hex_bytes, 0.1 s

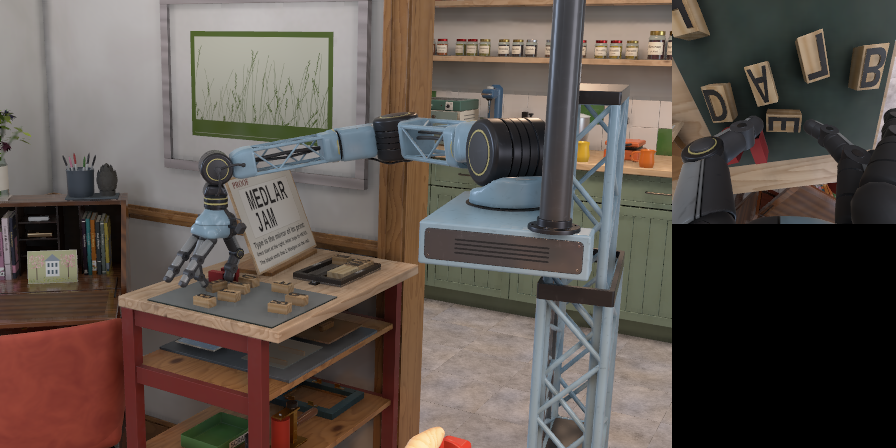R -296 579 2053, -1 100 -2, -68 -2 -73, 55, tips 0 -40 176, 30 124 157, 0 37 179, -30 124 157. Base. Camera 616, 0 21 98, 100 -1 0

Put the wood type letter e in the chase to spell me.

8027F180D800800800B59800800800800800800800800800800800800800800800
